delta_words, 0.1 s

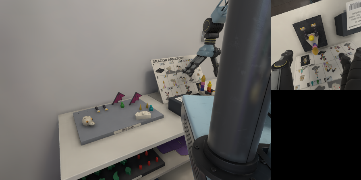R 424 231 912, -7 100 -1, -99 -7 -14, 152, tips 0 -89 177, 30 125 157, 0 90 178, -30 121 161. Camera 409, -1 34 94, 100 4 0

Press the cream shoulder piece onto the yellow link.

R left 2 up 1 near 2t500498499i500499500m500499499r500504496
